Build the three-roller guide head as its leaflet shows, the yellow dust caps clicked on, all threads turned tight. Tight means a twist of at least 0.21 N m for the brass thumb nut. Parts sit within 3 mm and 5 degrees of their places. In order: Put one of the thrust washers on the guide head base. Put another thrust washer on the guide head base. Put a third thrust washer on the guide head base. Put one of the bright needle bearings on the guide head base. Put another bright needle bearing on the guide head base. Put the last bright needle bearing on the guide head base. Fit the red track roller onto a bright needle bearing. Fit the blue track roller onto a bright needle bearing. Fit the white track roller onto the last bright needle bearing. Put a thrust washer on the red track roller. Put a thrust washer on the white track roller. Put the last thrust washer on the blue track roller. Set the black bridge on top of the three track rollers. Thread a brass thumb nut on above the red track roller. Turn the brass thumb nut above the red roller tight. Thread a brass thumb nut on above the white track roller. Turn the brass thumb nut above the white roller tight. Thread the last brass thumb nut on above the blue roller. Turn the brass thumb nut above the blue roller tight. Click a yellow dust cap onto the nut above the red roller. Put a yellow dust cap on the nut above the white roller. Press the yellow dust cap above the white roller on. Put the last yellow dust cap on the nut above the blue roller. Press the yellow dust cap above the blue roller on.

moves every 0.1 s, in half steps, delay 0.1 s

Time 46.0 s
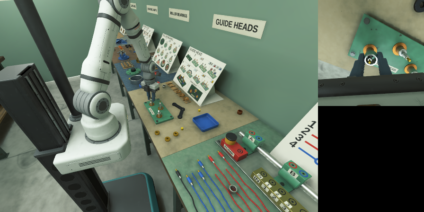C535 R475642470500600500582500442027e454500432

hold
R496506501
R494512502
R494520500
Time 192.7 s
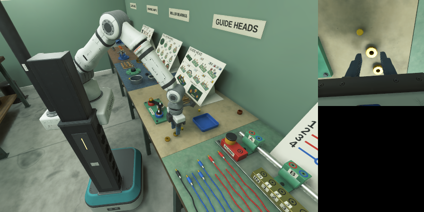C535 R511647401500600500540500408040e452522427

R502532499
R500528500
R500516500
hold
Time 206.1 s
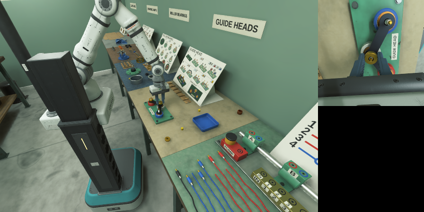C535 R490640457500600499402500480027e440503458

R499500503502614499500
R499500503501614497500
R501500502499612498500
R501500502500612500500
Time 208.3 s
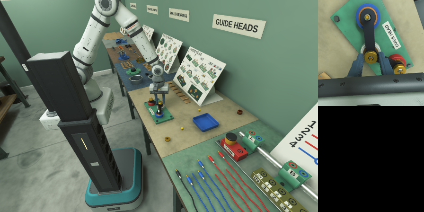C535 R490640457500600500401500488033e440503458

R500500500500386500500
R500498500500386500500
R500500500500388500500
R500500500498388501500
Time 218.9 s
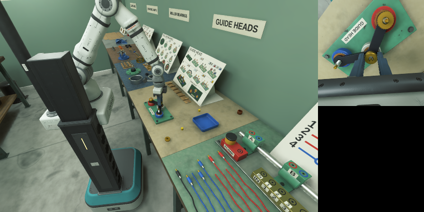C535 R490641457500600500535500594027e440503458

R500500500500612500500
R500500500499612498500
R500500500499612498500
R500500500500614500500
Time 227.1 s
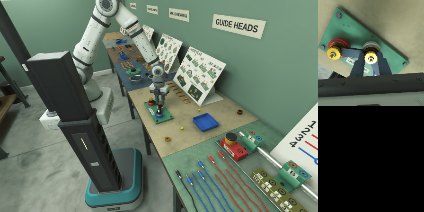C535 R490641457500600500581500441027e440504458

R500500500500606500500
R500500500500606500500
R500500500500606500500
R500500500499606498500
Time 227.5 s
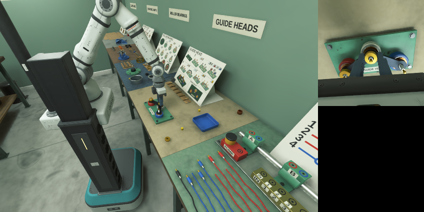C535 R490641457500600500516500401027e441504458

R500500500499606498500
R500500500500604500500
R498500501500596500500
R500500500500586500500
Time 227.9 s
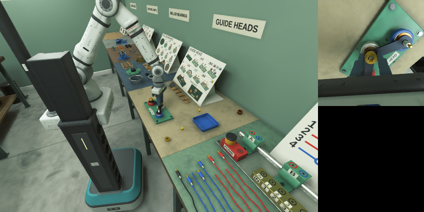C535 R490641457500600500443500418027e441504458

R500500500500582500500
R500500500500582500500
R500500500499582498500
R500500500499576498500
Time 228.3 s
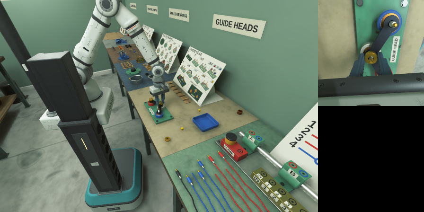C535 R490641457500600500406500465028e441504458

R500500500500550500500
R500500500500520500500
hold
hold
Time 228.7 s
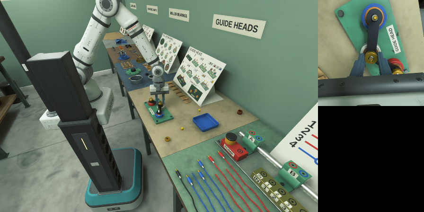C535 R490641457500600499400500494027e441504458

R500500500500544500500
R500500500500580500500
R500500500500562500500
R500500500500524500500
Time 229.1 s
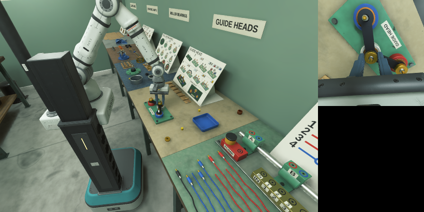C535 R490641457500600499404500528028e441504458

hold
hold
R500500500500544500500
R500500500499582498500
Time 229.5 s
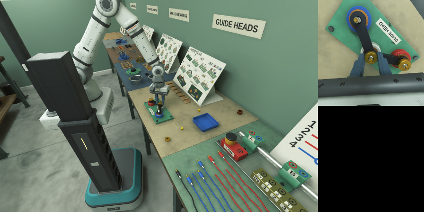C535 R490641457500600499406500535027e441504458

R500500500499564498500
hold
R500500500500504500500
hold
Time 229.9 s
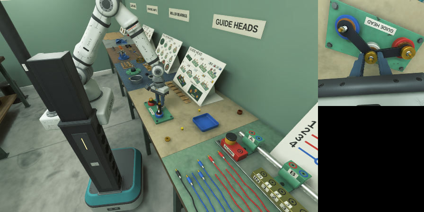C535 R490641457500600499425501566027e441504458

R500500500500500500510
R500500500500500500509
hold
hold
R500494500
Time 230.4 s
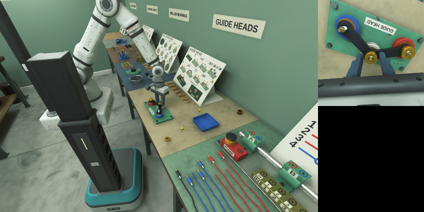C535 R490641457500600499425501566036e441504458

R500472500
R499448498500498500504
R501430485500486500500
R503426467500472500500
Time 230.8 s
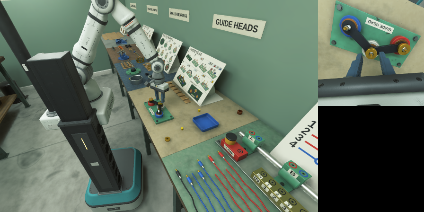C535 R490632456500600499422501563038e434499457

R509446440500464500500
R512472418501462502500
R515490404501462502500
R514496402500462500500
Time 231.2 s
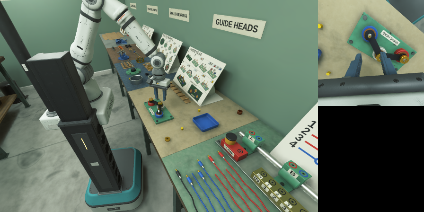C535 R493624440500600500408500539040e430497450

R513498402500462500500
R513500402498462501500
R514502402498462501500
R515502404500460500500
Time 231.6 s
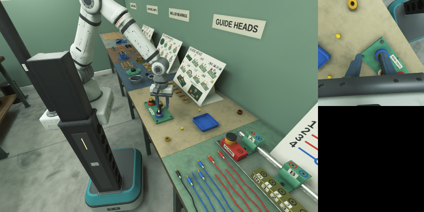C535 R496624419500600500401500512040e432500440

R515504404500460500500
R513512404498462501500
R511532416498464501500
R510552431500464500500
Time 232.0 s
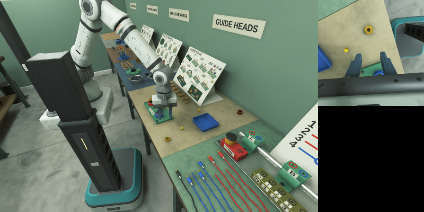C535 R498627399500600500401500483040e437506429

R506570458499464498500
R502578482497468499500
R501570497498478501500
R501552502500488500500
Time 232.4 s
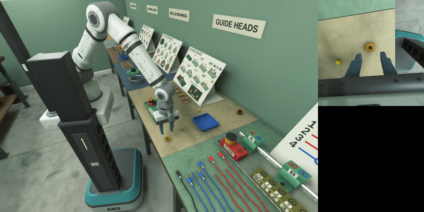C535 R499642393500600500408500462040e444515423

R500528500
hold
hold
hold
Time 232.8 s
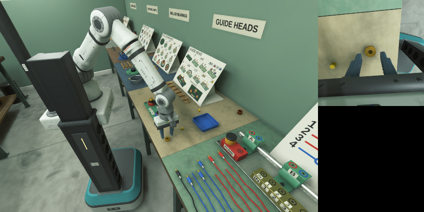C535 R499646392500600500408500460040e445517422

R502516499
R504530499
R504536499
R502528499
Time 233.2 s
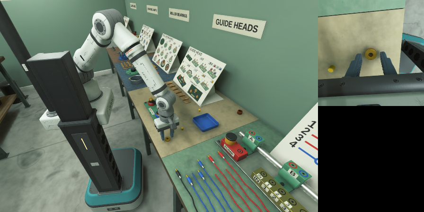C535 R500651392500600500408500460040e448520421

R500516500
R500506500
hold
R500500500500500500476
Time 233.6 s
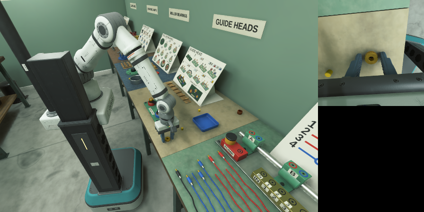C535 R500654392500600500408500460040e449522420

R500498500
hold
hold
hold
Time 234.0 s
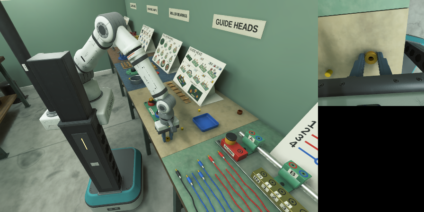C535 R500653392500600500408500460027e449522420

hold
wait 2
R500474500
R500448500500496500500
R500426500500476500500
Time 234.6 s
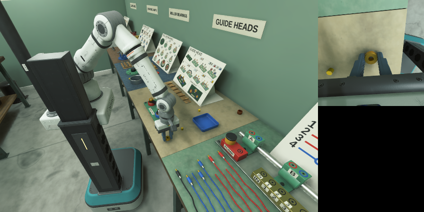C535 R500648392500600500409500459027e446519421

R499418503500454500500
R498414511500440500500
R494418525501434502500
R491436548499434503500
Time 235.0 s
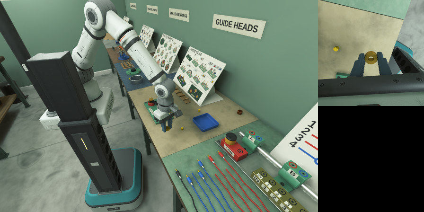C535 R499630395500600500433500426027e438508427

R489456565500434500500
R485474579500434500500
R485488584500434500500
R484496588501434502500
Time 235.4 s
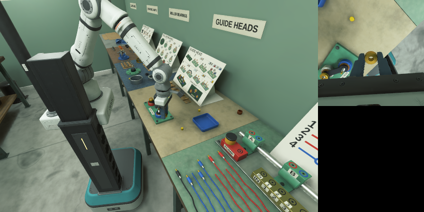C535 R496624411501600499476499403027e433501436

R484500588501434502500
R483502586500434500500
R485506584502434499500
R484518582503434501500
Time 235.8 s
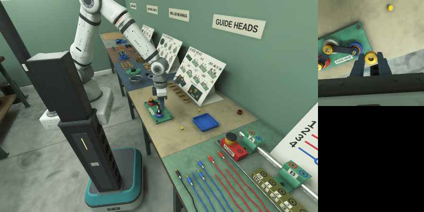C535 R493624429500600499525499403027e431498445

R487530572501438502500
R491538548500454500500
R496538520500472500500
R498524505
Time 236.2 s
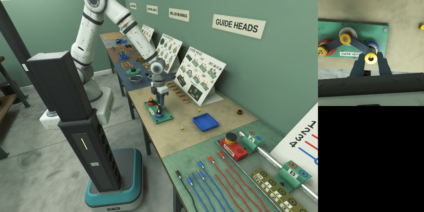C535 R491632440500600499557500418027e435500449

R500508500
hold
R500500500500500500500
R499500498
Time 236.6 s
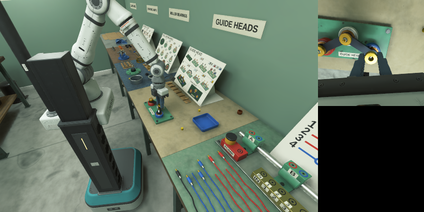C535 R491633440500600500558500418027e435500449

R490504491
R482510485
R487518488
R494524496
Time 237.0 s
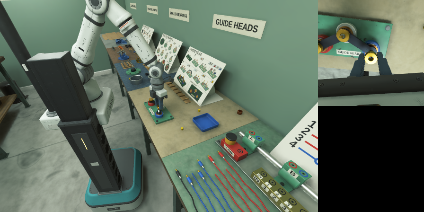C535 R489635438500600500558500418027e436501448

R498526501
R500522500500506500500
R500514500499544498500
R500504500499586498500
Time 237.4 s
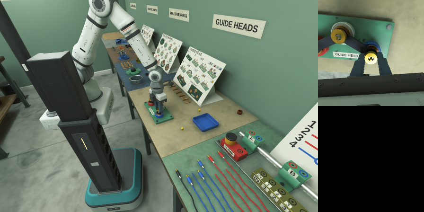C535 R489640438500600500546500411027e439503447

R500500500500608500500
R500500500500610500500
R500500500499610498500
R500500500499610498500
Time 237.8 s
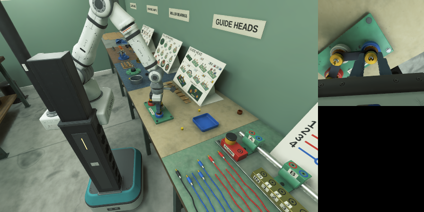C535 R489640438500600500469500405027e439503447

R500500500500610500500
R500500500500612500500
R500500500499612498500
R500500500499610498500
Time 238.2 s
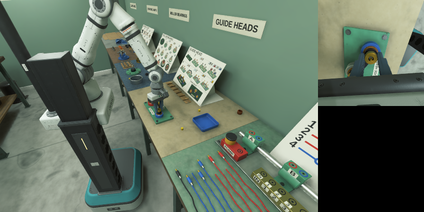C535 R488640438500600500409500458027e439503447

R500500500499610498500
R500500500499610498500
R500500500501610497500
R500500500501610497500
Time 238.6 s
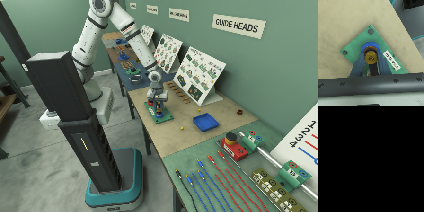C535 R488640438500600500407500537027e439503447

R500500500499610498500
R500500500499612498500
R500500500499612498500
R501500502499602498500
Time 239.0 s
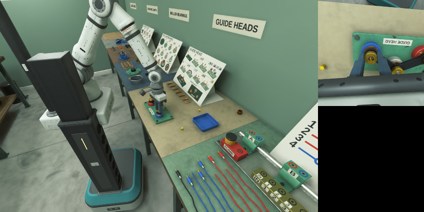C535 R488640438500600500464500593027e439503447

R500500500500564500500
R500500500500524500500
hold
hold
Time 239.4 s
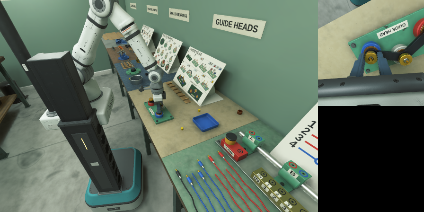C535 R488640438500600500492500600027e439503447

R500500500500500500510
R500500500500500500506
hold
hold
R500498500500492500500
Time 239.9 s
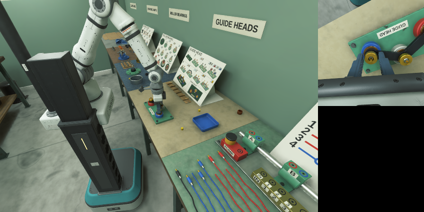C535 R488640438500600500492500600033e439503447

R501498502500454500500
R501500502500412500500
R500500500498392501500
R500500500498388501500
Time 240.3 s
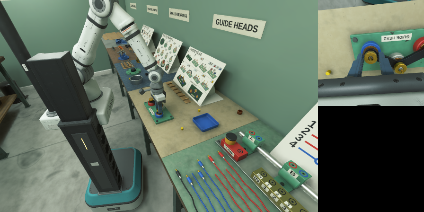C535 R488640438500600500442501582033e439503447

R500500500501388502500
R500500500501388502500
R500500500500388500500
R498500501500386500500
